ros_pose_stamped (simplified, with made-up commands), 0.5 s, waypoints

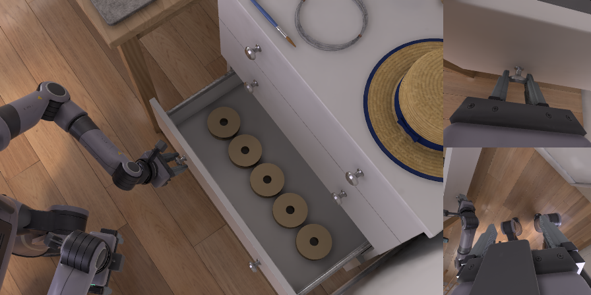R 399 59 416, 0 0 -100, 0 -100 0, 94. L 439 396 70, 46 47 -75, 71 -70 0, 34. Camera 681 -18 1568, -8 30 -95, 98 17 -3
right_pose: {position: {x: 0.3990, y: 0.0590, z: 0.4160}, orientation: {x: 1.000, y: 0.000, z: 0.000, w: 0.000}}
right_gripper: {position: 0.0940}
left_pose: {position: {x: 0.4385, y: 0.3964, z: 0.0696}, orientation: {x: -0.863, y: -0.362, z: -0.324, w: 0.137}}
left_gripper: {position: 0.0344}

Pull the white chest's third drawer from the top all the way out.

right_pose: {position: {x: 0.3989, y: 0.0587, z: 0.4159}, orientation: {x: 1.000, y: 0.000, z: 0.000, w: 0.000}}
left_pose: {position: {x: 0.3754, y: 0.3308, z: 0.0699}, orientation: {x: -0.875, y: -0.367, z: -0.287, w: 0.129}}
left_gripper: {position: 0.0000}
